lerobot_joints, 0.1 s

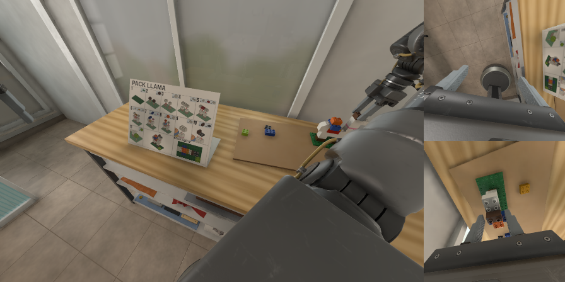R joints 14 126 -67 61 -55 64 22, 120 -831 176, 16 10 -98, -54 84 0, 45. L joints 135 -5 -146 51 -82 70 126, 608 169 302, 0 0 -100, 0 -100 0, 110. Torso joints 607. Base. Head -39 43. Camera 114 -52 489, 57 -46 -68, -63 -78 0
{"right_j1.pos": 13.8, "right_j2.pos": 125.6, "right_j3.pos": -67.2, "right_j4.pos": 60.9, "right_j5.pos": -54.8, "right_j6.pos": 63.8, "right_j7.pos": 22.5, "right_grip.pos": 40, "left_j1.pos": 134.8, "left_j2.pos": -4.5, "left_j3.pos": -146.5, "left_j4.pos": 51.2, "left_j5.pos": -82.1, "left_j6.pos": 69.5, "left_j7.pos": 126.0, "left_grip.pos": 100, "t1.pos": 607.2, "forward.pos": 0.0, "left.pos": 0.0, "turn_left.pos": 0.0, "pan.pos": -39.1, "tilt.pos": 43.0}

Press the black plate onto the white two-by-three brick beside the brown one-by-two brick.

{"right_j1.pos": 13.7, "right_j2.pos": 125.8, "right_j3.pos": -67.0, "right_j4.pos": 61.1, "right_j5.pos": -55.0, "right_j6.pos": 63.8, "right_j7.pos": 22.6, "right_grip.pos": 40, "left_j1.pos": 134.8, "left_j2.pos": -4.5, "left_j3.pos": -146.4, "left_j4.pos": 51.2, "left_j5.pos": -82.2, "left_j6.pos": 69.5, "left_j7.pos": 126.0, "left_grip.pos": 100, "t1.pos": 607.3, "forward.pos": 0.0, "left.pos": 0.1, "turn_left.pos": 0.0, "pan.pos": -39.0, "tilt.pos": 43.0}
